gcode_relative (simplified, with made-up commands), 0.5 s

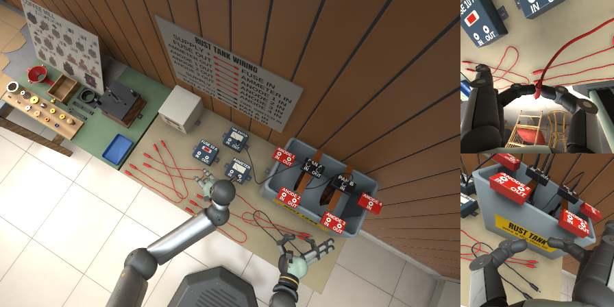R 586 -52 992, 90 9 -43, 30 -84 45, 30, tips 0 -25 129, 23 103 129, 0 23 131, -23 100 132. L 568 301 891, -1 27 -96, -45 -86 -23, 5, tips 0 14 128, 23 -84 143, 0 -9 131, -23 -77 145. Base. Camera 487 158 1969, 23 14 -96, 51 -86 -1

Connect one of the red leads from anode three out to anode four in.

T1 G91 G1 X0.0 Y0.0 Z0.0 A0.0 B0.0 C0.0 S30.2
T2 G91 G1 X-0.1 Y-45.0 Z64.6 A-7.6 B-14.0 C13.0 S0.0
T2 M100 (thumb) 0.0 4.9 2.5
T2 M100 (middle) 0.0 -7.0 5.6
T2 M100 (ring) 0.0 1.3 0.3
